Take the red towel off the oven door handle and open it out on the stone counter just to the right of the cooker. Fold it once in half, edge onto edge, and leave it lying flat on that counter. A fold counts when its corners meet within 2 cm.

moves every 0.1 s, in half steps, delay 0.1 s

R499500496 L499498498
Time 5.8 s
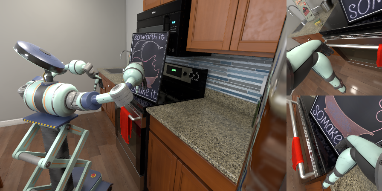C518 R493585529500600500530500595096t515488623i521606624m504606625r487607622e471561425 L400597579500600500469500405096t515512623i521394624m504394625r487393622e315556583

R496514468486498495500t500503501i500497501m500496500r500496500 L488498501502504499500
R492540426467496489500t500507501i500493501m500493500r500493500 L472496506503512498500
R487558402456494488500t500510501i500490501m500490500r500490500 L460492510503516498500
R489566398452494489500t500511500i500490500m500489500r500490500 L458492511503518498500
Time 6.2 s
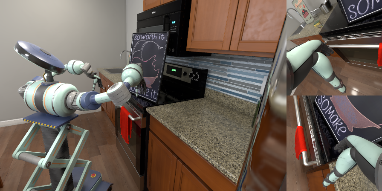C518 R492593515506598479528518594089t515495624i521598626m504599625r488599622e466558420 L395596581502600502462503408096t515512623i521394624m504394625r487393622e308556585

R497574405448496491500t500510500i500490500m500489500r500489500 L461494511503518498500
R504584415447498492500t500510500i500490500m500489500r500489500 L464494512503516498500
R506592428449498488500t500511500i500490500m500489500r500489500 L465494513503516498500
R510598436452496486500t500511500i500489500m500489500r500490500 L464494512503516498500
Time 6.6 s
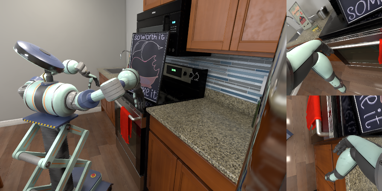C518 R492611495514581444529551581063t515508624i521585626m504585625r488585622e462551420 L387595584504600505450506413096t515512623i521394624m504394625r487393622e295559587

R512608446455492483500t500506500i500498500m500499500r500495500 L463494510503516498500
R513616458459488481500t501517498i500492499m500496499r500496500 L463494510502516499500
R515620469466482478500t500499500i500498500m500497500 L464494512502516499500
R515624479475476476500t499500500m500499500 L462492513503516498500
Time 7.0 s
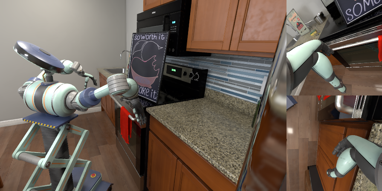C518 R496635484530557423531570564042t516521624i521577625m504579625r488579622e470550431 L379594587506600506440509421096t515512623i521394624m504394625r487393622e282562588

R510624487485472476500t499495500m500499500 L461492511503516498500
R508626494491470474500t500499500 L460494510503518498500
R507624502500468473500m500499500 L461492511503518498500
R501616512509466471500 L463492510503516498500
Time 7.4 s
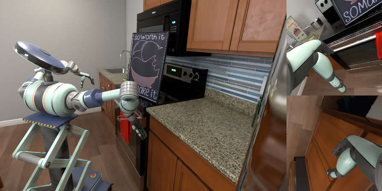C518 R499663483556543429530570565047t515516624i521578626m504578625r488578622e482567443 L371593591509599508430512430096t515512623i521394624m504394625r487393622e269567586

R493604518516464471500 L463494510502516496500
R487592520524464472500 L463494510502516496500
R481578521528464474500 L466494511503514498500
R475566526532464476500 L467494509503514498500
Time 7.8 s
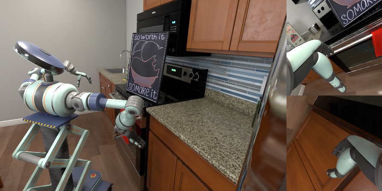C518 R497683488580538453523553582047t515516624i521578626m504578625r488578622e487589447 L363592594513599509422515439096t515512623i521394624m504394625r487393622e258572583

R471552529535464477500 L470494507502514499500
R468540531535464479500 L473494507502512499500
R467534532536464481500 L479494505502508499500
R465528533537464483500 L485496504502506499500
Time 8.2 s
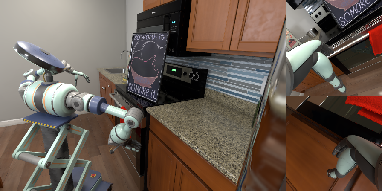C518 R490693496594532486505526596047t515516624i521578626m504578625r488578622e485606446 L357591596514599509417517446096t515512623i521394624m504394625r487393622e251575579

R463520537535464484500 L493498500
R463514540535464484500
R462510543535462484500
R463508545532462483500
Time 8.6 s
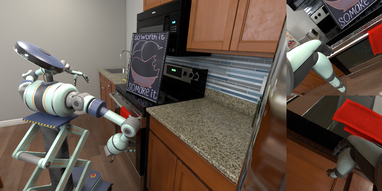C518 R482697507596520520479500598047t515516624i521578626m504578625r488578622e481619445 L356591597515598509417518448096t515512623i521394624m504394625r487393622e250575579

R463502550532462483500
R461498554531462482500
R458496558530462480500e485546526 L499498498
R459494563529460479500
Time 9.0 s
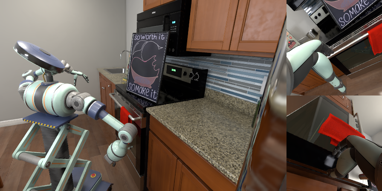C518 R472696520587498549451483586047t515516624i521578626m504578625r488578622e477630448 L356591597515598510417518448096t515512623i521394624m504394625r487393622e250575579

R458490568528460477500
R457488569525462477500
R457486569524464475500
R457484569524462472500
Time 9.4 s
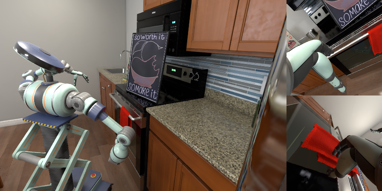C518 R462693536566472569425479563047t515516624i521578626m504578625r488578622e473638455 L356591597515598510417518447096t515512623i521394624m504394625r487393622e250575579

R456484568522464469500
R454484566519466469500
R454484566521466467500
R454482566521466467500
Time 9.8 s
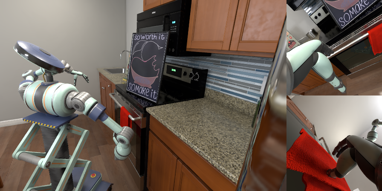C518 R451689552536447577408491537047t515516624i521578626m504578625r488578622e471643467 L356591597515598510417518447096t515512623i521394624m504394625r487393622e250575579

R467486547514474475500
R486492518
hold
R498498497500500500500
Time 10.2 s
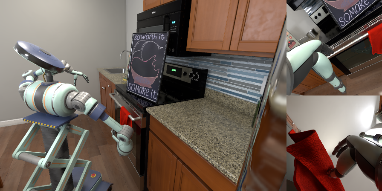C518 R446687558521439576403500526047t515516624i521578626m504578625r488578622e470644472 L356591597515598509417518447096t515512623i521394624m504394625r487393622e250575579

hold
hold
hold
R500496497 L498496494
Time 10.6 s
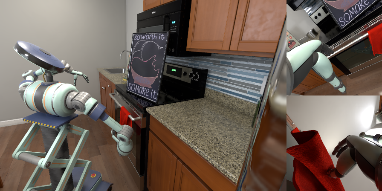C518 R446687558520439576403500526047t515516624i521578626m504578625r488578622e470644472 L356591597515598509417517447096t515512623i521394624m504394625r487393622e250575579

hold
hold
L500498497
hold
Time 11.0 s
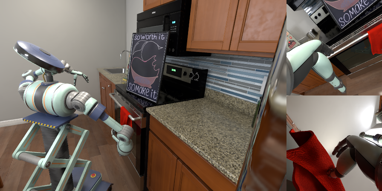C518 R446687558520439576403500526047t515516624i521578626m504578625r488578622e470644472 L356591596515598509417518447096t515512623i521394624m504394625r487393622e250575579

hold
R499504498e495510514 L500504497e506510505
R499516498e495524514 L500518497e506522505
R499530498e496538511 L499532498e506538505
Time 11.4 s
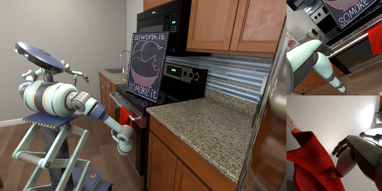C518 R446689558521439576403500526047t515516624i521578626m504578625r488578622e470646473 L356593596515598510417518448096t515512623i521394624m504394625r487393622e250576579

R498542497e493548510 L498542497e508548507
R499546498e490552513 L499546496e508550507
R499542498e491548512 L500540497e508548507
R500538497e494546509 L499538498e508546507
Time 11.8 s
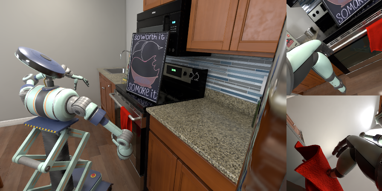C518 R446699558520439576403500526047t515516624i521578626m504578625r488578622e470656473 L356603596515598509417518448096t515512623i521394624m504394625r487393622e249586579

R499534498e496544508 L499536498e509544506
R499536498e496544508 L500536497e509544506
R499538498e494546509 L500538497e509546506
R502538499e494546509 L500538497e508546507
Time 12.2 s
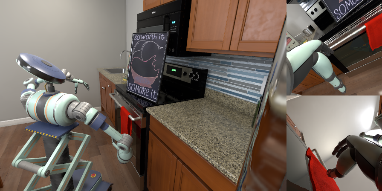C518 R446708558520439576403500526047t515516624i521578626m504578625r488578622e470664473 L356612596515598509417518447096t515512623i521394624m504394625r487393622e249595579

R499536498e496546508 L498536497e508546507
R499538498e494546509 L498538497e508546507
R499538498e496546508 L500538497e508546507
R499530498e501540504 L500530497e510542507
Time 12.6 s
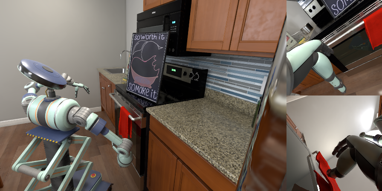C518 R446717558520439576403500526047t515516624i521578626m504578625r488578622e470673474 L356621596515598510417518447096t515512623i521394624m504394625r487393622e249604579

R499518498e504530502 L500518497e510534507
hold
hold
hold
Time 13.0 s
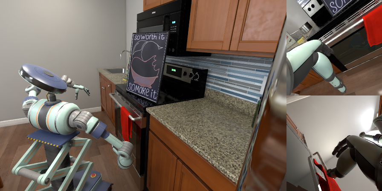C518 R446719558521439576403500526047t515516624i521578626m504578625r488578622e471676473 L356623596515598510417518448096t515512623i521394624m504394625r487393622e250607579

hold
hold
hold
hold
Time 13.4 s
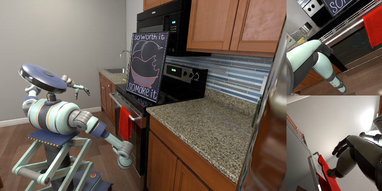C518 R446719558520439576403500526047t515516624i521578626m504578625r488578622e471676473 L356623596515598509417518447096t515512623i521394624m504394625r487393622e250607579

hold
hold
hold
hold
